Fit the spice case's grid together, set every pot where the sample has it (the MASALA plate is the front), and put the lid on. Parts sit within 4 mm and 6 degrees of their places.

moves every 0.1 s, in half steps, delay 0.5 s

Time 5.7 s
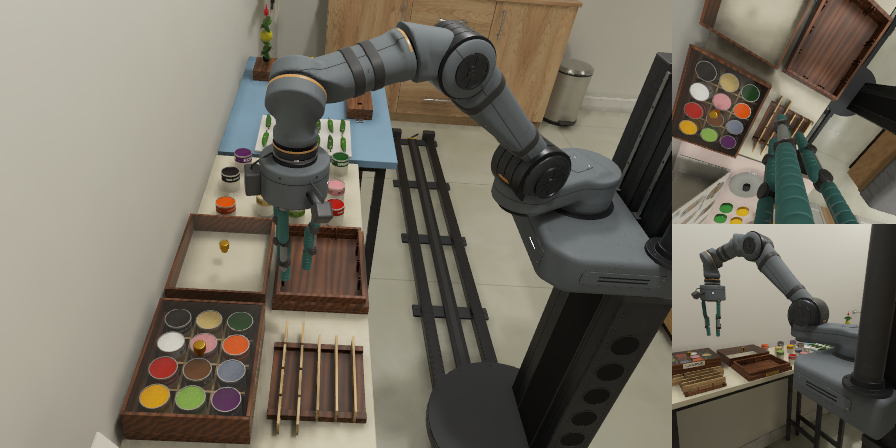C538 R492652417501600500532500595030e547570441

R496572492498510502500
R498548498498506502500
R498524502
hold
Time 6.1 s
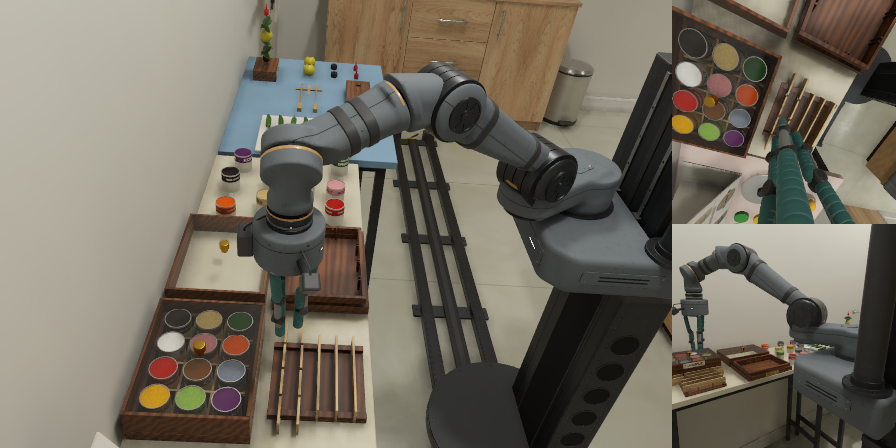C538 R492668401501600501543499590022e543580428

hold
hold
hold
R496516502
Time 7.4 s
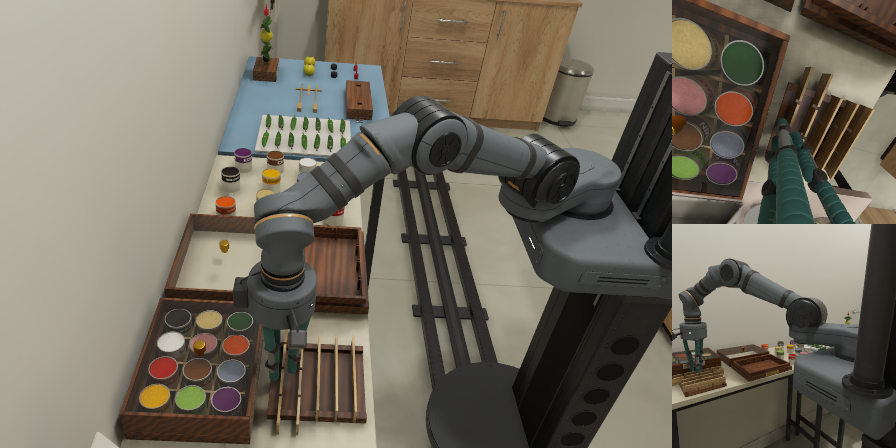C538 R490691400501600500549499587022e538592424

R500500500500500500478
hold
hold
hold
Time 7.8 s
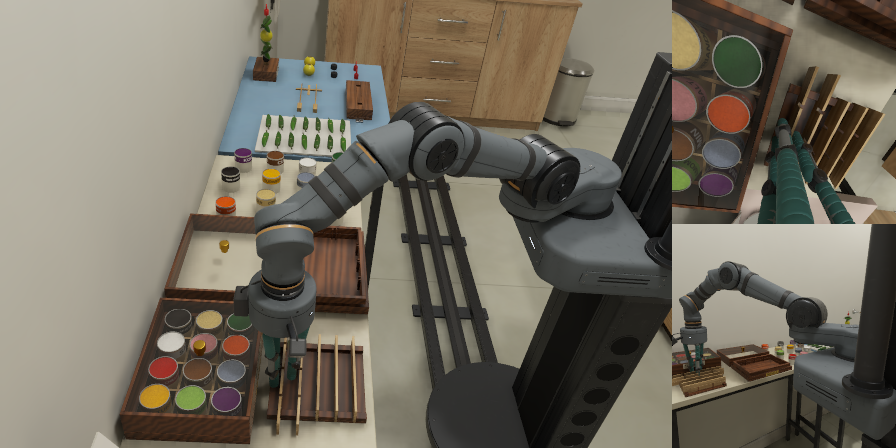C538 R490694400500600500549500587022e537594424

hold
hold
hold
R498500500
hold
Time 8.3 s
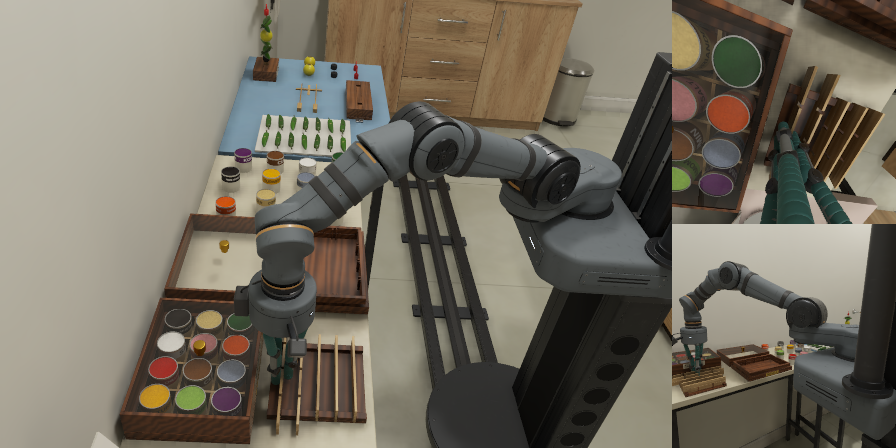C538 R490694400501600500549500587010e538594424

hold
hold
R500478502
R502454506
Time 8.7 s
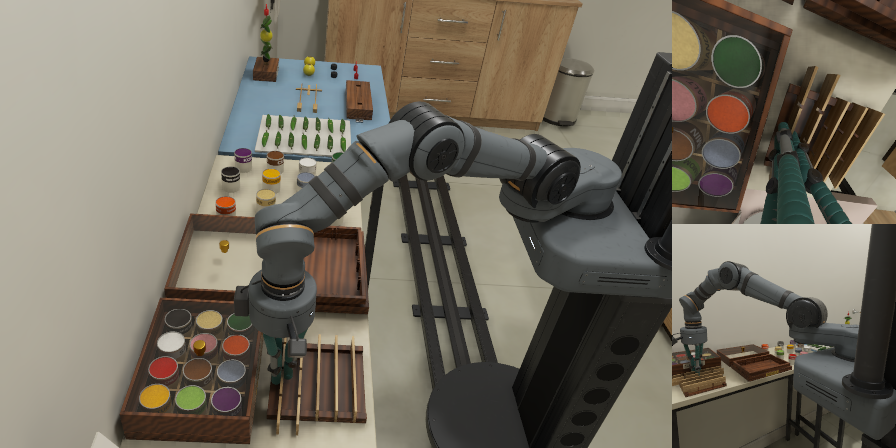C538 R490694400501600500549500587009e538594424

R504440532
R508440562
R510456592
R512478606502500498500
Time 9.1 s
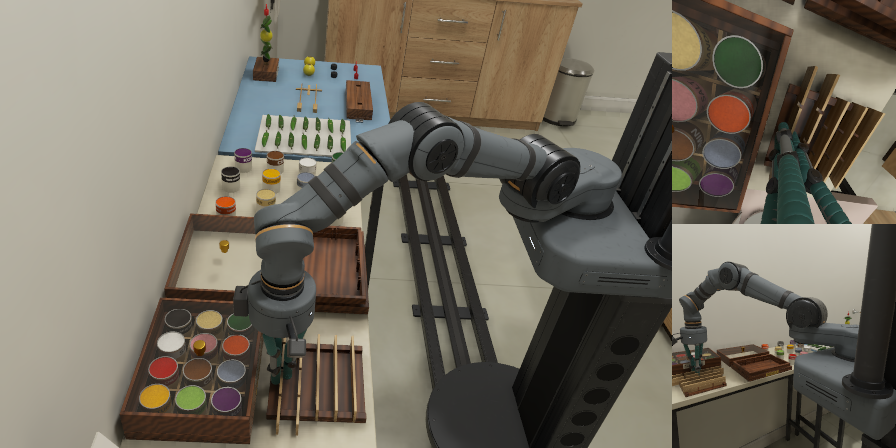C538 R490694400501600500549500587008e537594424

R512494612e508464556
R512500612
R512500610504500498500
R512500612
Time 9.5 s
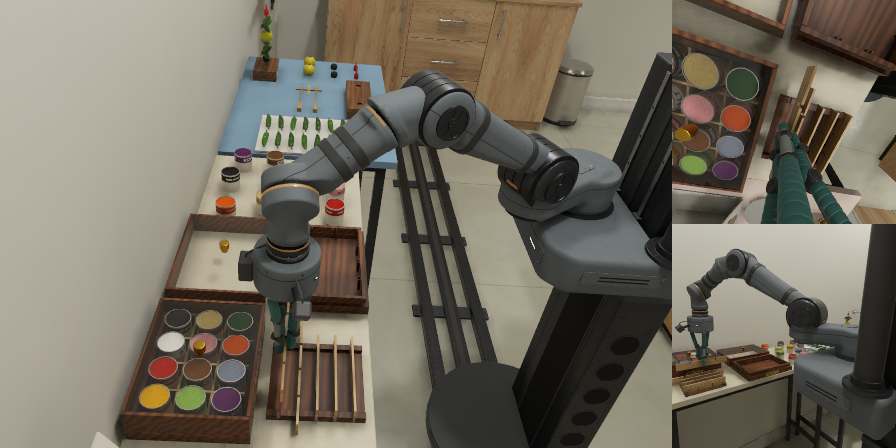C538 R491681409499600500549501587008e540584429

R512500612
R512502610
R510504608502500498500
R510508598
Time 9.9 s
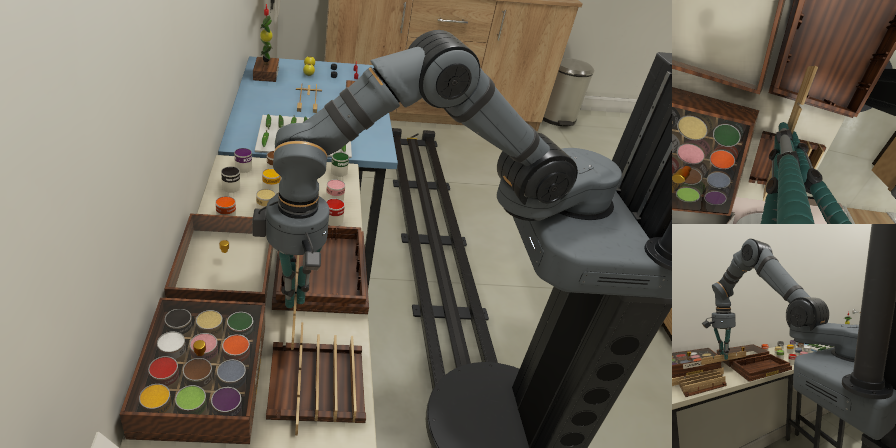C538 R494680433500600500549500587008e543574443

R506514572
R504518544
R502516518
R502510504502500500500
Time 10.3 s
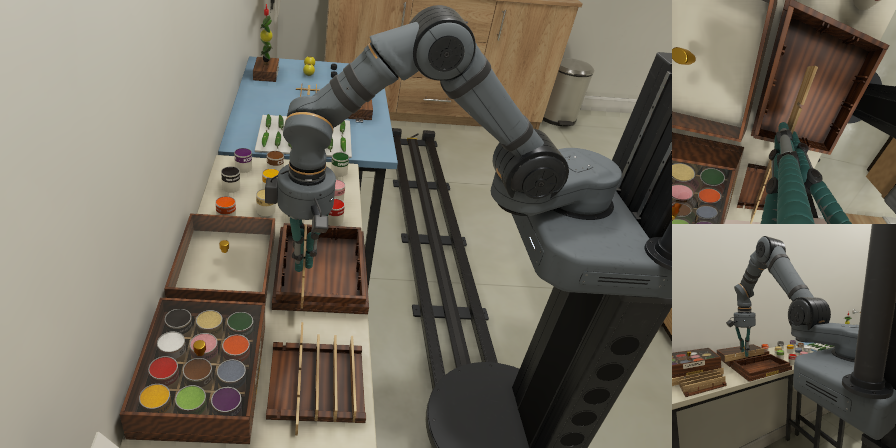C538 R496680458500600501549499587008e543569457

R500504500
R500502500
hold
hold
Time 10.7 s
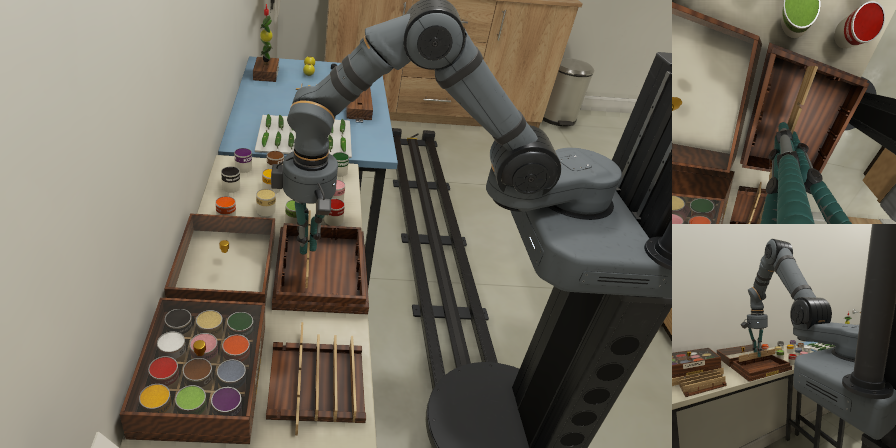C538 R498683472501600501549498587008e542569466

hold
hold
hold
hold
hold
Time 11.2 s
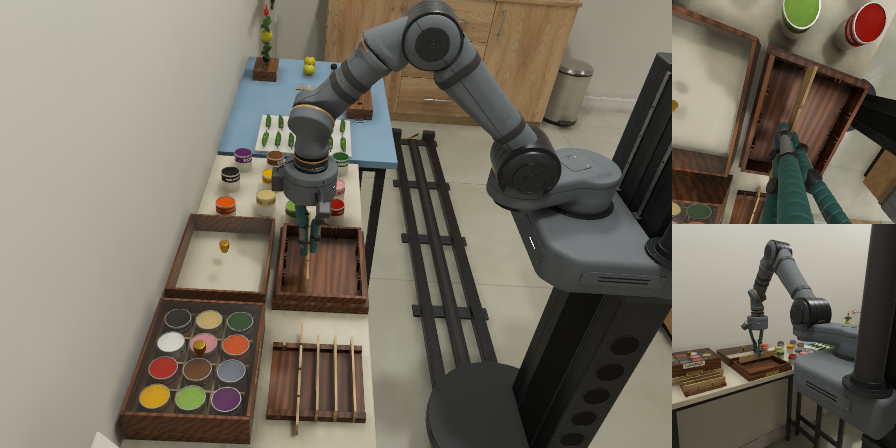C538 R498684472501600502549497587008e541570466

R500502500
R502502500500502498500
R502502500
R502502500
R502504500
R502508500
R500510500
R500510500
R498506498
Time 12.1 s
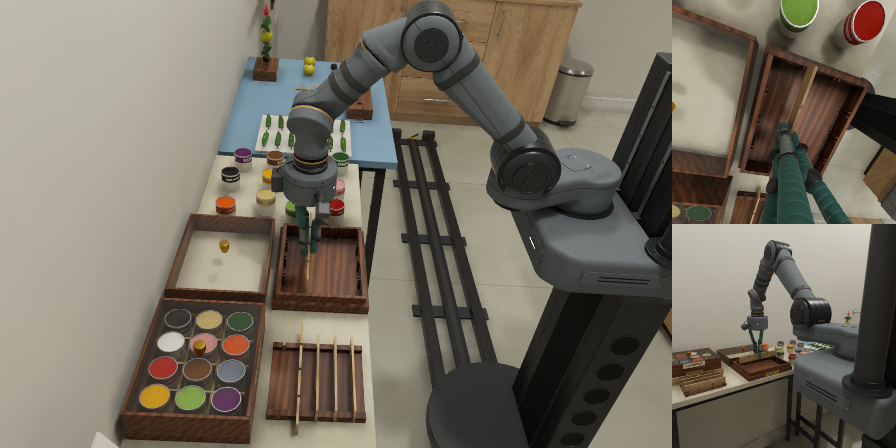C538 R498684472502600502549497587008e541570466

R498504498500500498500
R498506498
R500510500
R500510500498500502500
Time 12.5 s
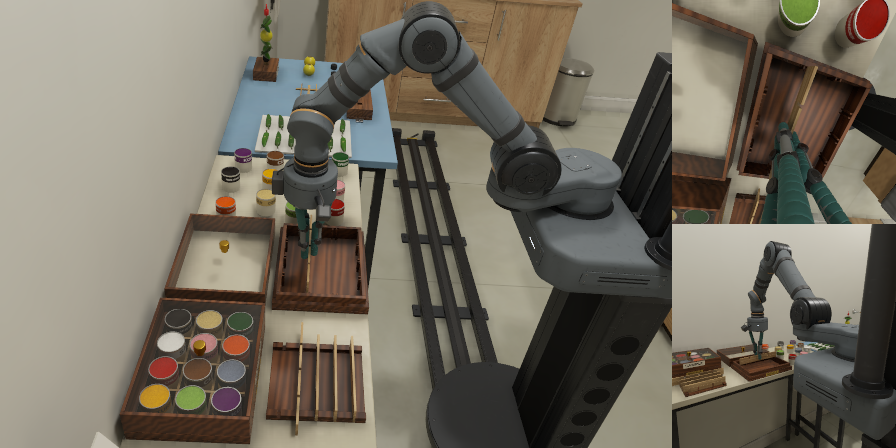C538 R498686472502600502549497587008e540571466

R500510500
R502512502
R502512502
R500512500500500502500
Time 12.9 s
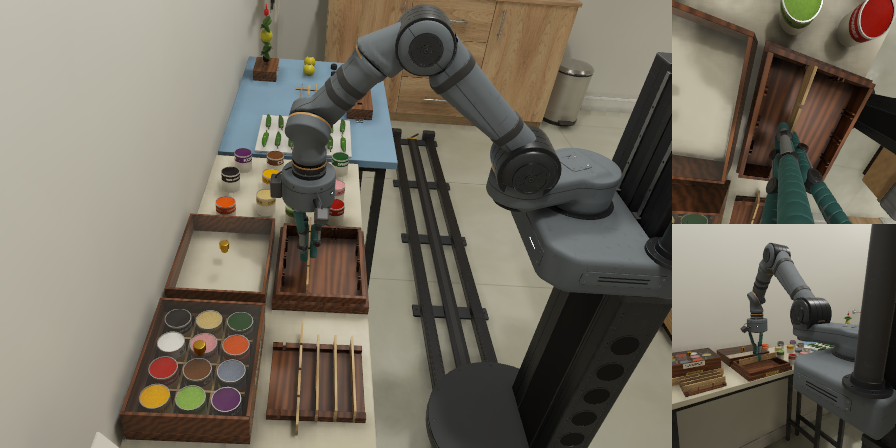C538 R498687471503600502549497587008e539572466

R500510500
R500510500498500502500
R498510500
R498510500
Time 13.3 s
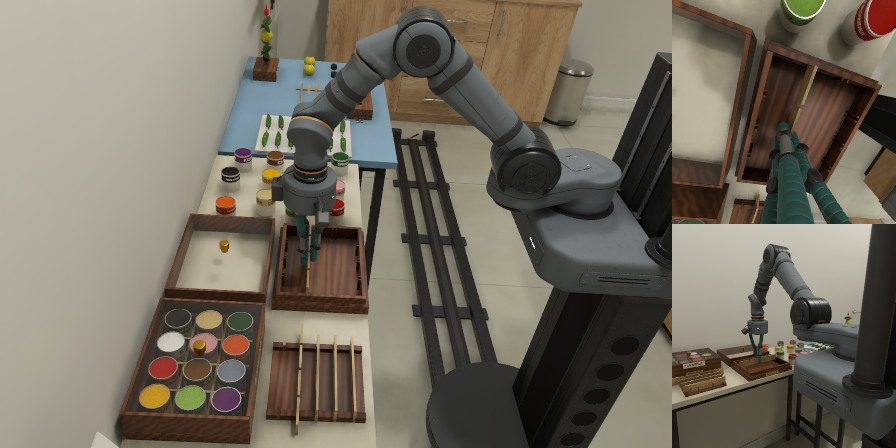C538 R498690472502600501549498587008e538573467

R498506500
hold
R498500500
hold
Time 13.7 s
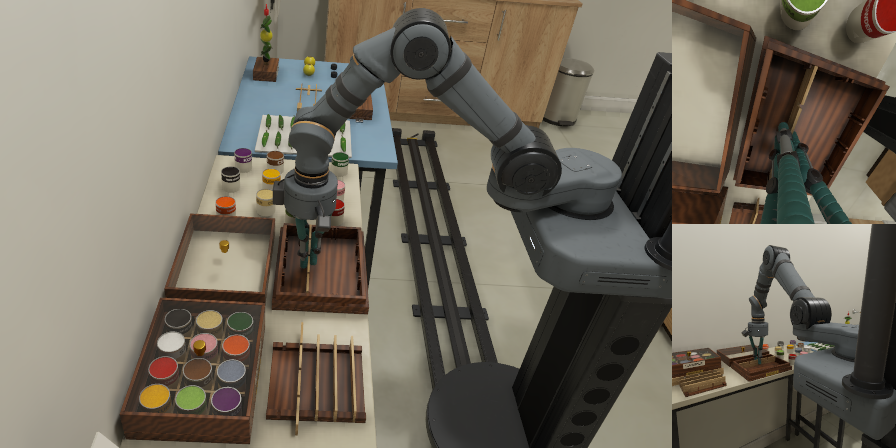C538 R498692472501600501549499587008e538574467

hold
R498500500500500500510
R498500500500500500509
hold
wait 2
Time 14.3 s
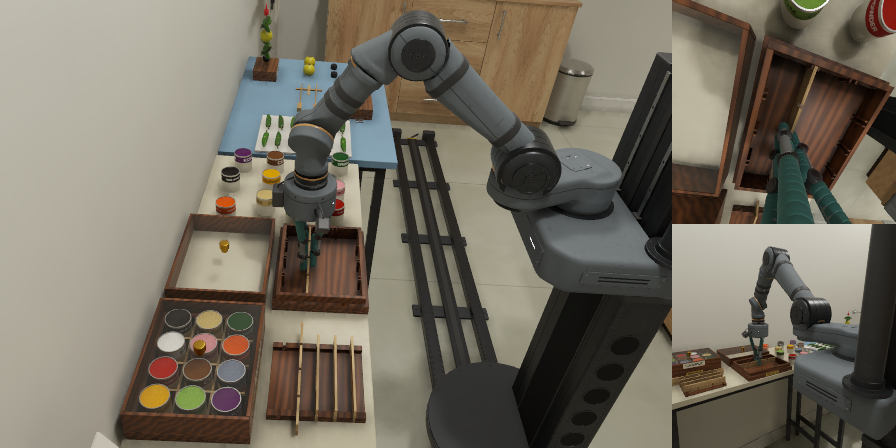C538 R498693472501600501549499587008e537575467

hold
hold
R500476500
R500450494500500500504
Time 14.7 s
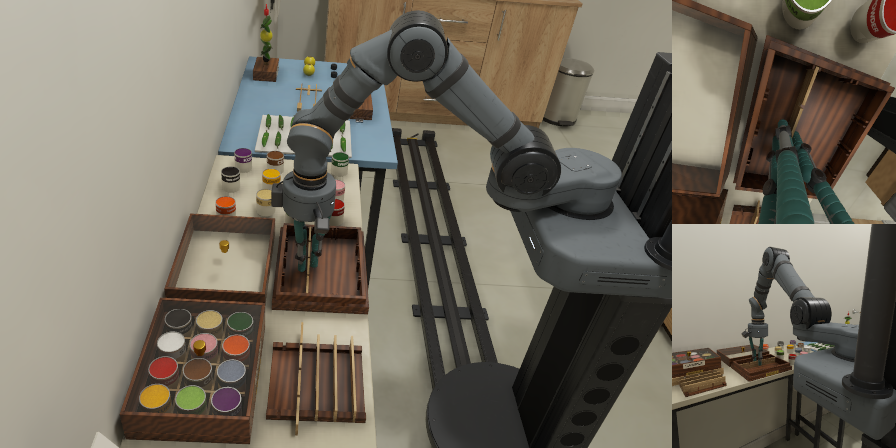C538 R498693472501600501549499587017e537575467

R502438466
R502442434500500500500
R502462404
R502484392500500500500
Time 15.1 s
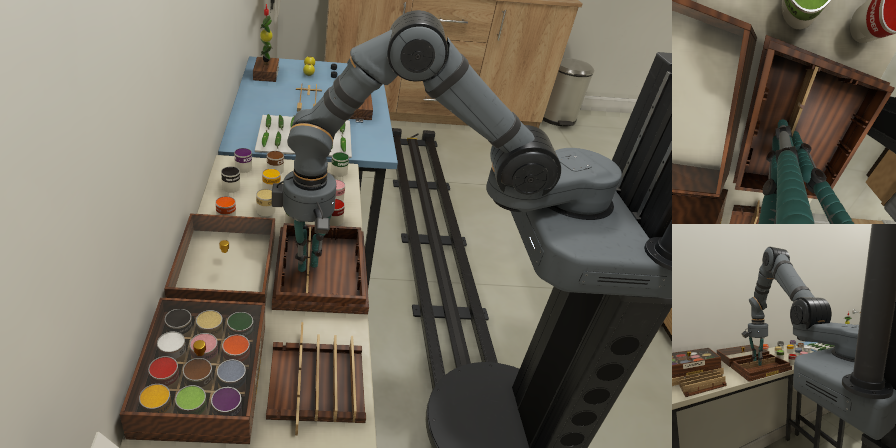C538 R498693472501600500549499587017e537575467

R500496388
R500500388
R500500386
R500500386
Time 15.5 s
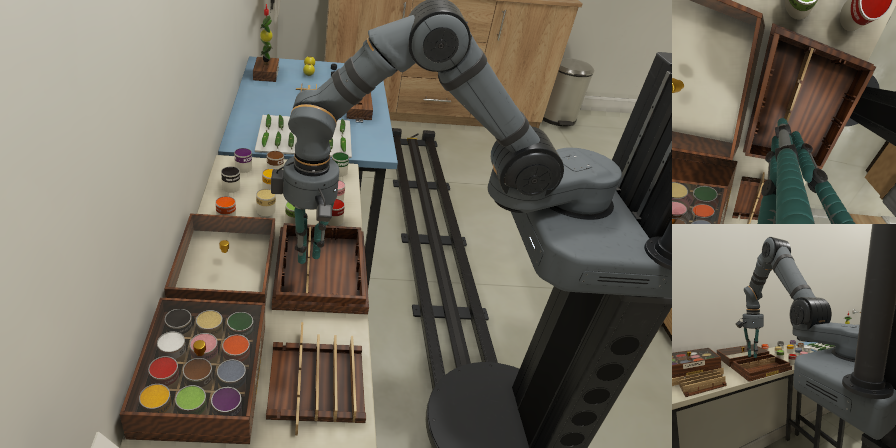C538 R498680462501600500549500587021e543569463

R500500388498498502500
R500502390
R500504394
R500510404
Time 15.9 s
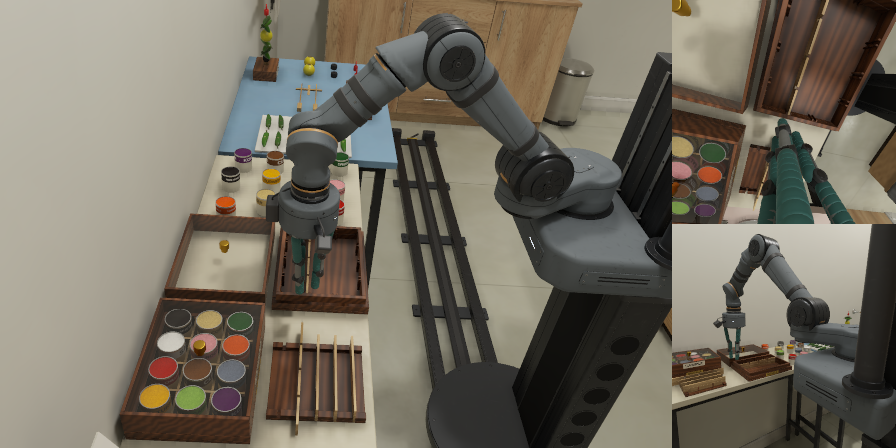C538 R498679437501600501549499587022e545570448

R498516432
R498520462
R498512486
R500504496
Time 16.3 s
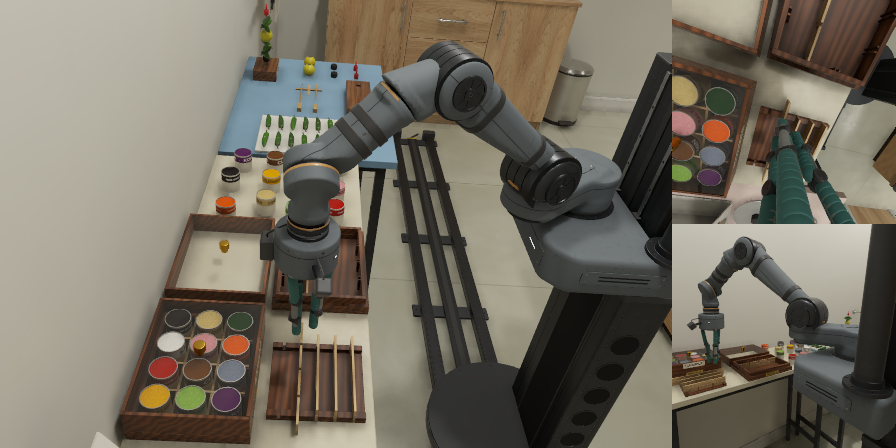C538 R498679413501600500549499587021e546575434

hold
hold
hold
hold
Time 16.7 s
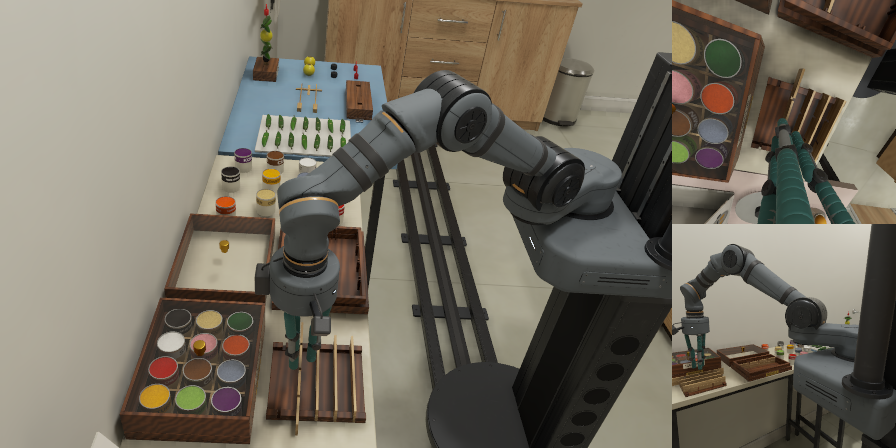C538 R498683400501600501549499587021e545582425

hold
R498516500
R496532500
R496540500
R498540500
R500532498
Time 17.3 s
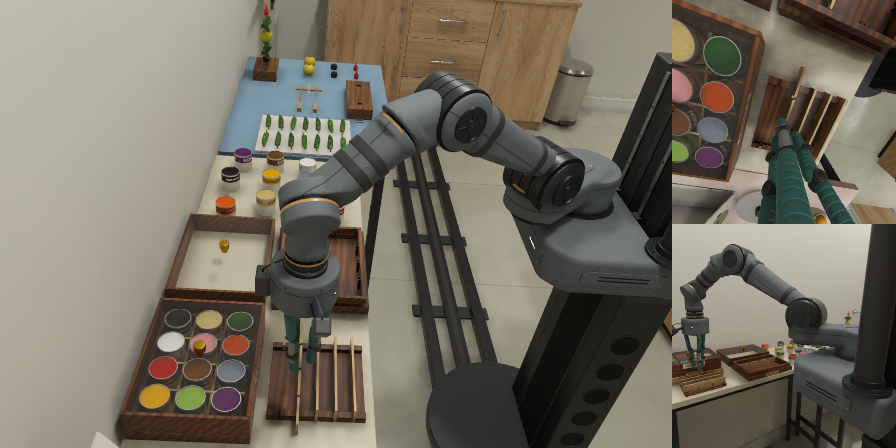C538 R498683400500600500549500587021e545582425

R500522498
R500512500
hold
hold
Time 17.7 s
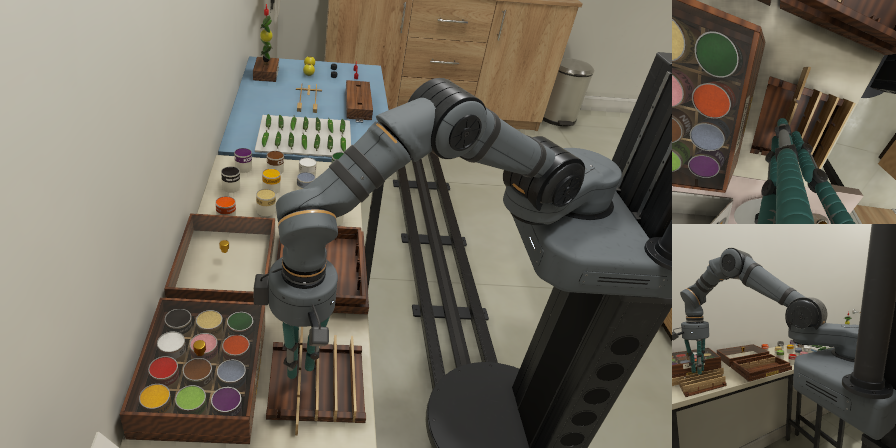C538 R497689400500600500549500587021e543585424

hold
R500500500500498500478
hold
hold
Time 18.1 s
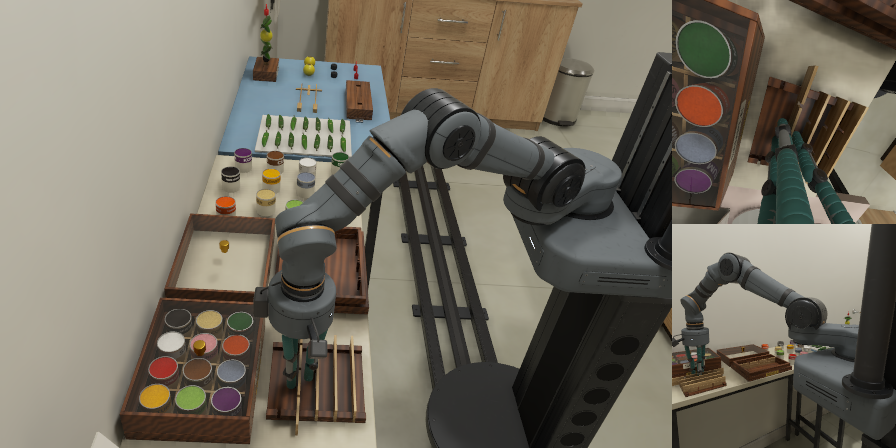C538 R497694400500600500549500587021e542588423

hold
hold
hold
hold
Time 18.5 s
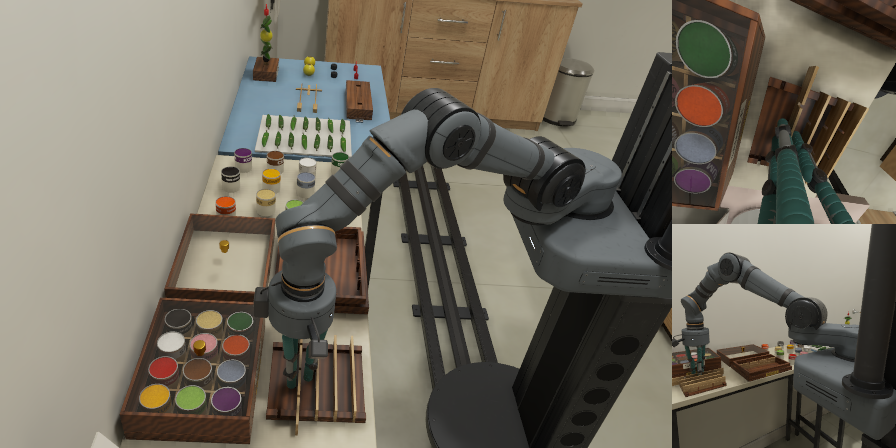C538 R497694400500600500548500588018e542588423

hold
hold
hold
R500476502
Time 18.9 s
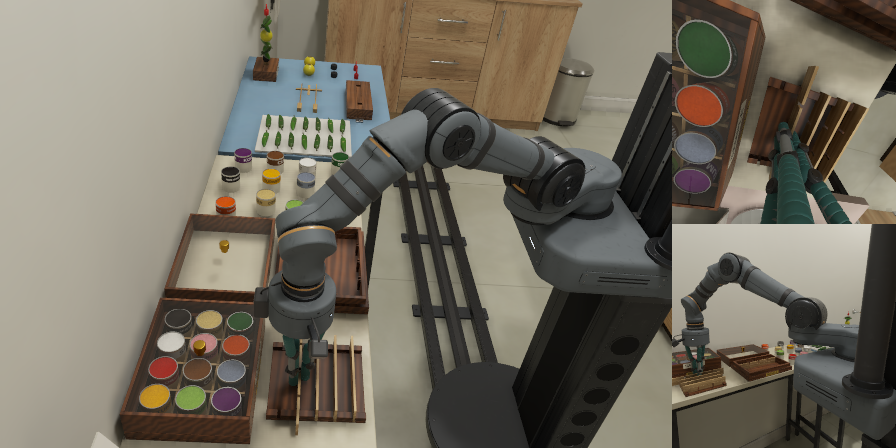C538 R497694400500600500548500588009e542588423

R500452508
R508440534
R514442564502502498500
R518458590
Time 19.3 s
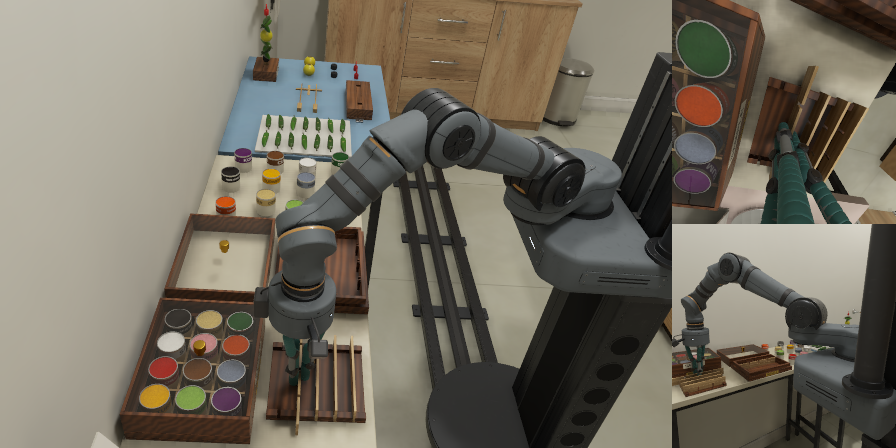C538 R497694400500600500548500588008e542588423

R522480604
R522494612502500498500
R522500612
R522502612e510478554
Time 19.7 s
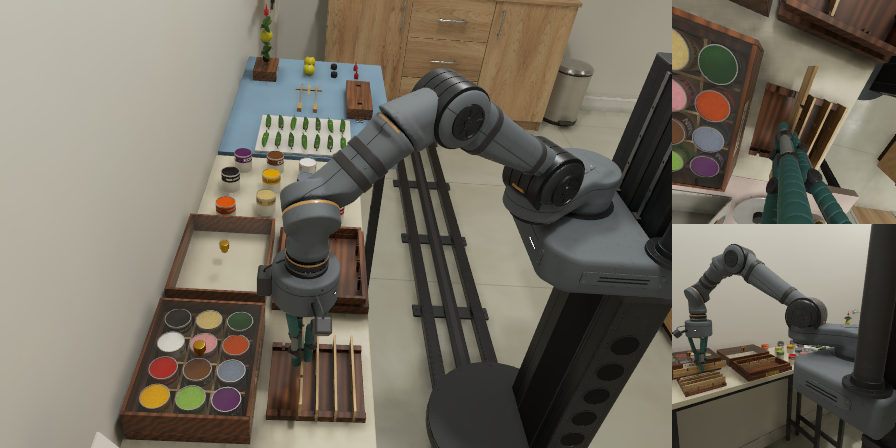C538 R498684405499600500548500588008e544581426

R522500612504500498500e510482554
R524500610
R520502610504500498500
R520504608
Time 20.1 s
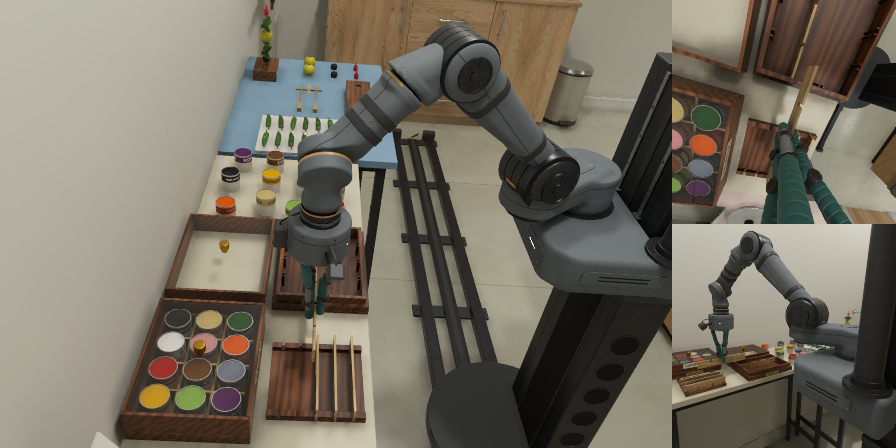C538 R503680427500600500549500587008e548570439

R520508598
R514514572502502498500
R508518544
R504516518
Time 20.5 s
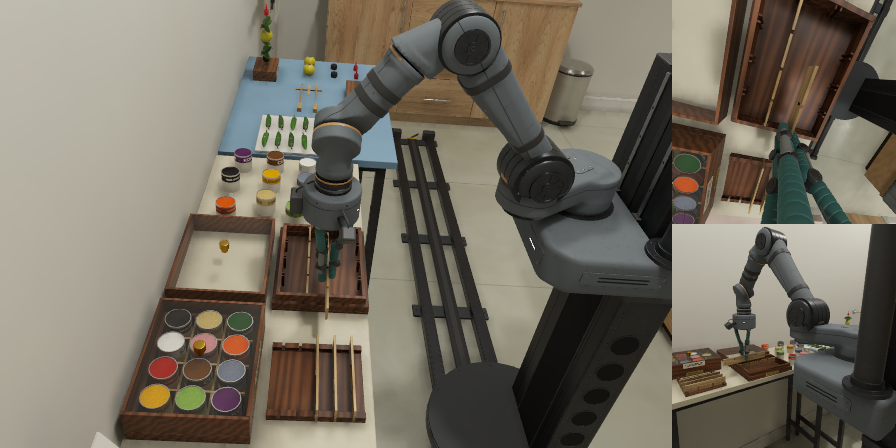C538 R508680452500600502549498587008e551565452

R500508504
R500504500
R500504500
hold
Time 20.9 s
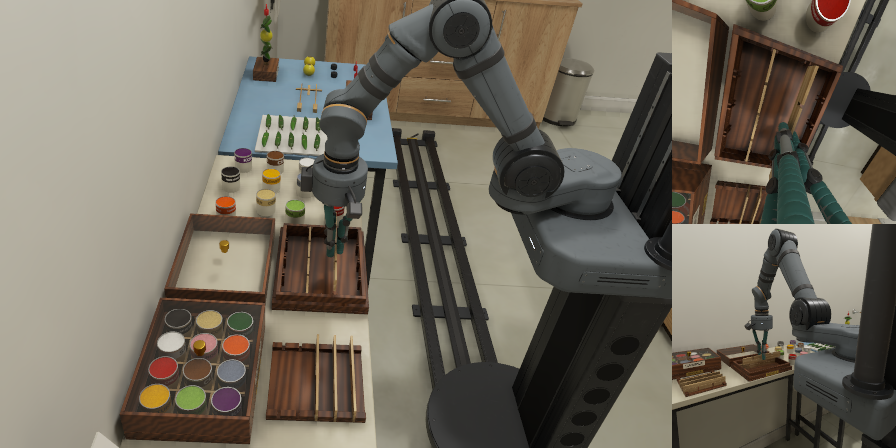C538 R511682470501600502549497587008e550563464

hold
hold
hold
hold
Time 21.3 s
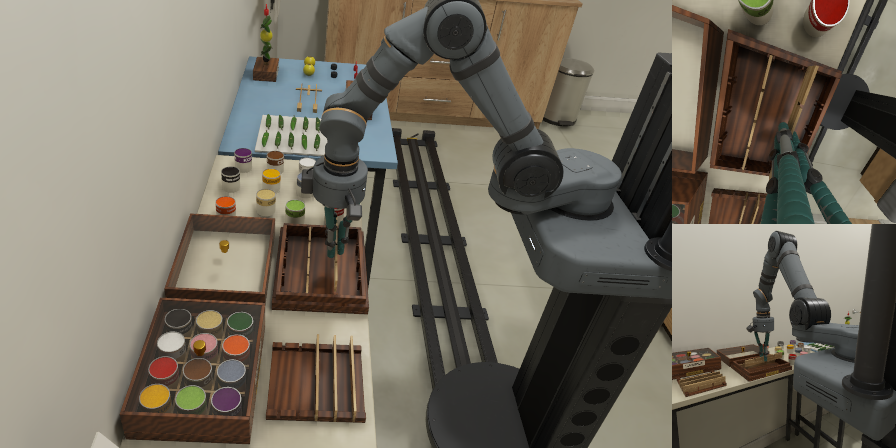C538 R512684472502600503549497587008e549564466

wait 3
R500502500498500498500
R500504500
R500508500
R500512500
R500510498
R498504498500500498500
R498502498
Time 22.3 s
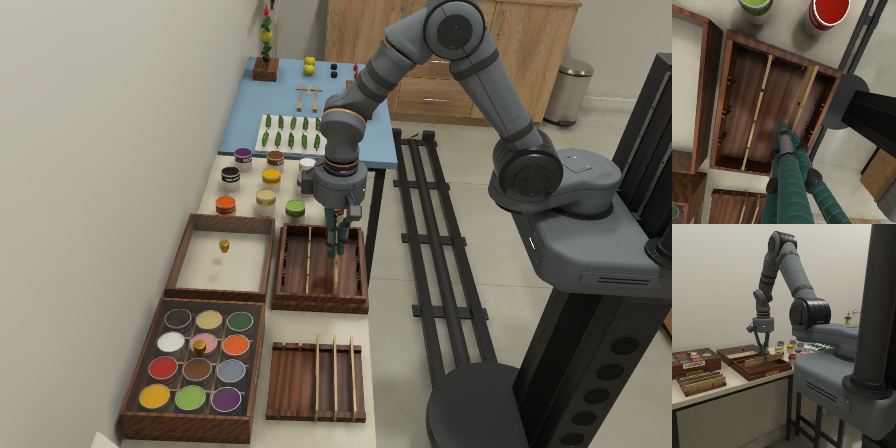C538 R512684472502600502549497587008e548565466

R500508500
R500512500
R500512500
R500510500
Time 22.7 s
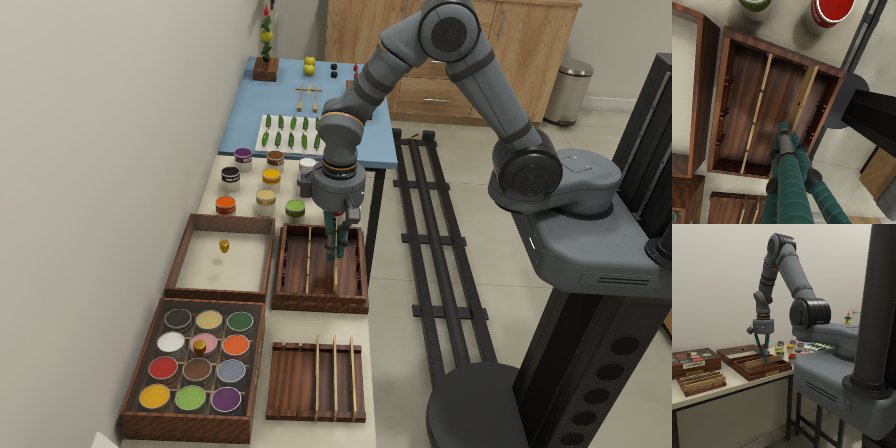C538 R512686472503600502549497587008e547566466

R500510500498500500500
R500512500
R500512500
R500512500
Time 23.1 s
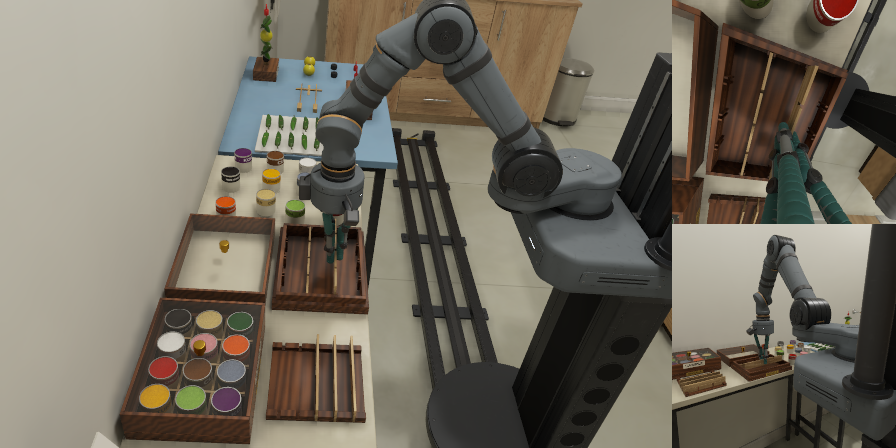C538 R512688472504600502549497587008e545567466

R500510500498500500500
R498510500
R498510500
hold
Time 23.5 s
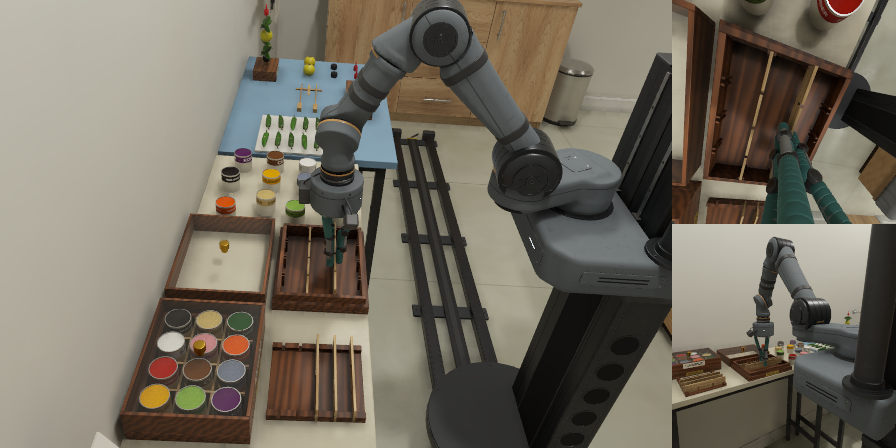C538 R512690472504600501549497587008e544568467

R498502500
hold
hold
R498500500500500500510
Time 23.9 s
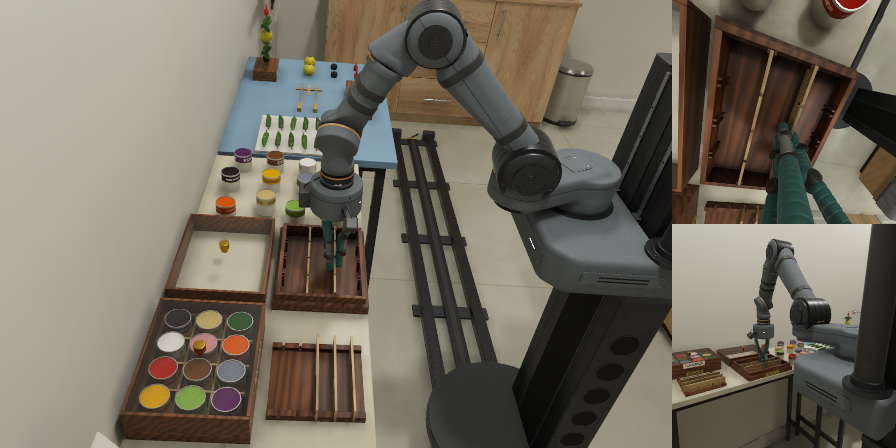C538 R512693472504600500549498587008e543569467

R498500500500500500509
hold
hold
hold
hold
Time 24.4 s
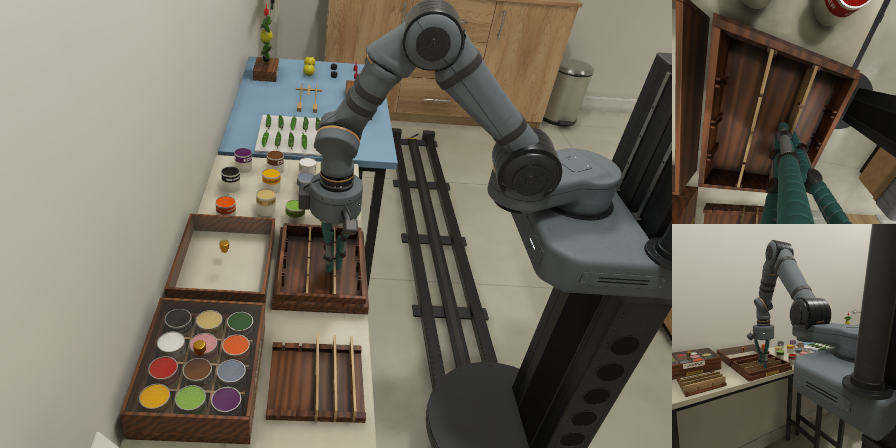C538 R512694472504600500549498587008e542570467

R500476500
R500450494500500500504
R498438466500500502500
R496442432
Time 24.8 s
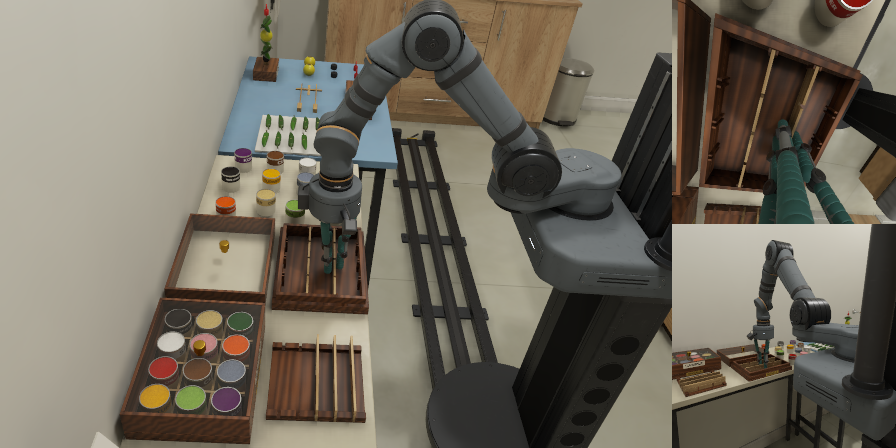C538 R511694472504600500549498587017e542570467

R492462406
R490484392500500500500
R490498388
R490500388500500502500
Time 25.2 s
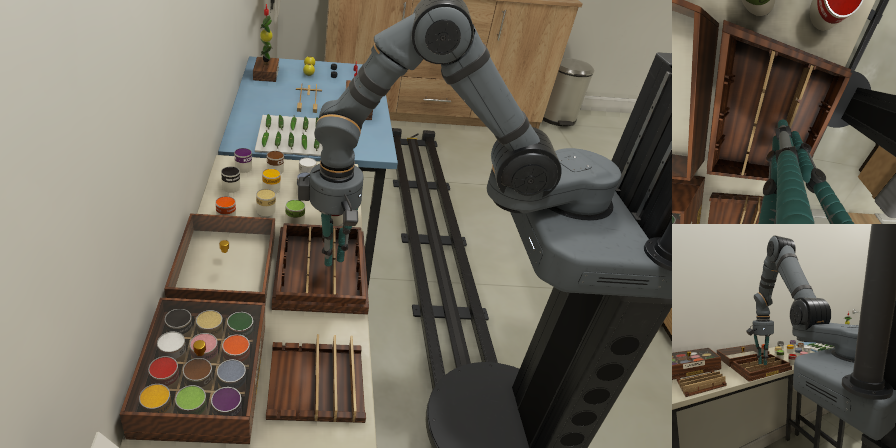C538 R511686470503600500549499587017e545567467

R490500388
R490500388498498502500
R490500388498498502500
R490500390
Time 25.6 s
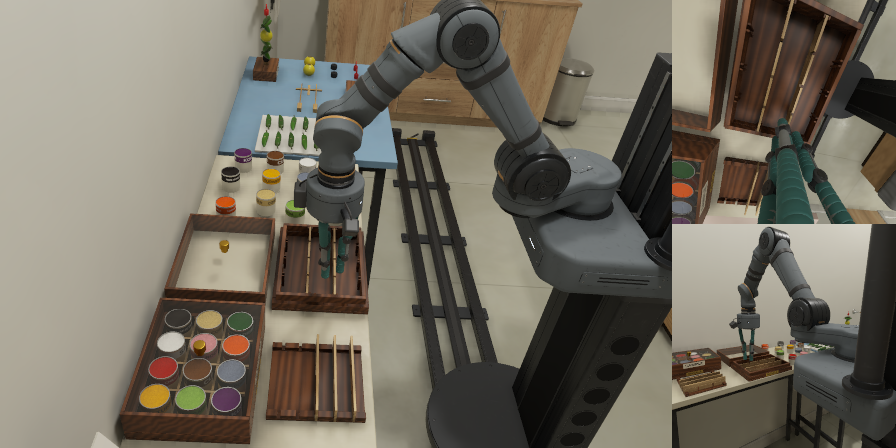C538 R509679450503600500549498587021e551564455

R492504392498500504500
R492508402
R492514432
R494520462
